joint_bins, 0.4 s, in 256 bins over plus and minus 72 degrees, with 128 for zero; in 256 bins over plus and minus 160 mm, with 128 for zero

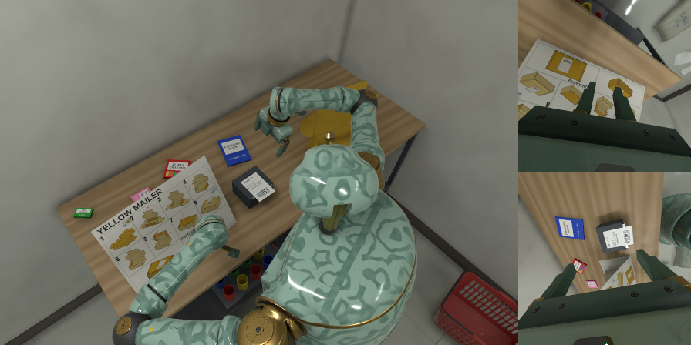R joints 70 72 -48 131 129 -127 29, 387 -321 1115, 23 -2 -97, -92 33 -23, 110. L joints 74 29 -85 127 94 -120 134, 386 74 983, 33 -2 -94, 3 100 -1, 32. Torso joints 376. Base. Camera -19 406 2057, 31 -51 -80, -85 -53 1

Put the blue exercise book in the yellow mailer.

128 128 128 128 128 128 128 255 128 128 128 128 128 128 128 75 128 133 146 131
